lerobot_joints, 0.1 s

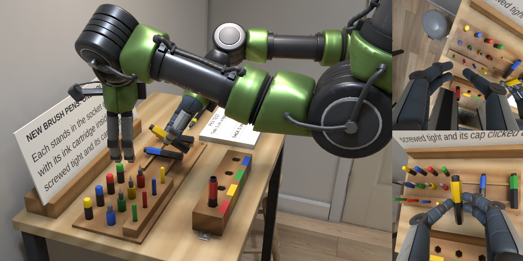R joints -14 -2 92 48 -64 72, 531 -26 105, 48 17 -86, 17 -98 -10, 14, tips 0 -16 145, 12 16 146, -12 15 146. L joints 1 9 97 37 -90 114, 541 159 171, 0 0 -100, 34 -94 0, 18, tips 0 18 146, 12 -17 147, -12 -17 147. Torso joints 822. Base. Camera 194 777 585, 29 -83 -47, -94 -33 1
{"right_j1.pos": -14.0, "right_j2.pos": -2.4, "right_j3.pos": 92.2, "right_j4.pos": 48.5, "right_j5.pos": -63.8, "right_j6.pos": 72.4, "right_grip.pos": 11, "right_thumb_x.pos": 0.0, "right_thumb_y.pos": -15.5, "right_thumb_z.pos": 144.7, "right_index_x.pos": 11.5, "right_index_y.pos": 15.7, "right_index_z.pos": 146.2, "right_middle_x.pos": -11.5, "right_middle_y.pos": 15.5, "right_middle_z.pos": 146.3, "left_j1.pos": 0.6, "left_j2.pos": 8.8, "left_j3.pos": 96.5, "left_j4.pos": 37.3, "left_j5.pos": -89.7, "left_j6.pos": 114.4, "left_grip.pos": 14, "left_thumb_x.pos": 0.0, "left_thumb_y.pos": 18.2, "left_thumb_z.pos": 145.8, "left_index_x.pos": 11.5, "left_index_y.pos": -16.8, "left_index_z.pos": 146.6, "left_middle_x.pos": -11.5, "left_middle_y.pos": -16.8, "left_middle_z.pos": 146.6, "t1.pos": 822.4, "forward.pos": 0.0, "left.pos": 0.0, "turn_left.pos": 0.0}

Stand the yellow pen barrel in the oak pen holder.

{"right_j1.pos": -16.1, "right_j2.pos": -11.9, "right_j3.pos": 95.9, "right_j4.pos": 59.7, "right_j5.pos": -52.8, "right_j6.pos": 50.9, "right_grip.pos": 0, "right_thumb_x.pos": 0.0, "right_thumb_y.pos": -7.5, "right_thumb_z.pos": 142.4, "right_index_x.pos": 11.5, "right_index_y.pos": 9.5, "right_index_z.pos": 144.3, "right_middle_x.pos": -11.5, "right_middle_y.pos": 9.3, "right_middle_z.pos": 144.4, "left_j1.pos": 0.5, "left_j2.pos": 8.9, "left_j3.pos": 96.4, "left_j4.pos": 37.2, "left_j5.pos": -89.7, "left_j6.pos": 114.4, "left_grip.pos": 14, "left_thumb_x.pos": 0.0, "left_thumb_y.pos": 18.4, "left_thumb_z.pos": 145.9, "left_index_x.pos": 11.5, "left_index_y.pos": -16.7, "left_index_z.pos": 146.9, "left_middle_x.pos": -11.5, "left_middle_y.pos": -16.7, "left_middle_z.pos": 146.9, "t1.pos": 822.4, "forward.pos": 0.2, "left.pos": 0.1, "turn_left.pos": 0.0}
